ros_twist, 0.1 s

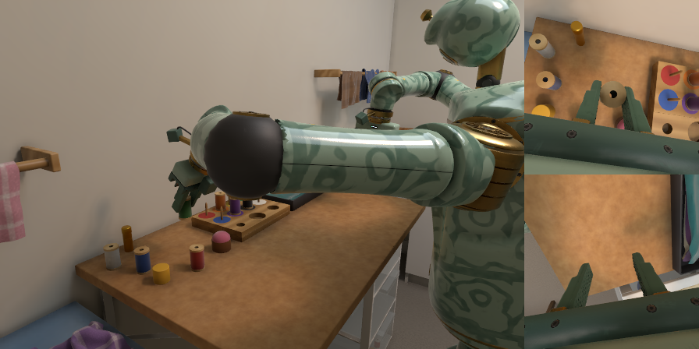R 387 -205 1002, 14 0 -99, 99 -1 14, 55. L 615 302 977, 58 -1 -82, -2 -100 0, 29. Base. Camera 48 774 1238, 58 -77 -26, -80 -60 -1

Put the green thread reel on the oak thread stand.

right_twist: {linear: {x: 0.000, y: 0.000, z: 0.000}, angular: {x: 0.00, y: 0.00, z: 0.00}}
right_gripper: {position: 0.055}
left_twist: {linear: {x: 0.030, y: -0.125, z: 0.015}, angular: {x: 0.00, y: 0.00, z: 0.00}}
left_gripper: {position: 0.000}
cmd_vel: {linear: {x: 0.000, y: 0.000}, angular: {z: 0.00}}
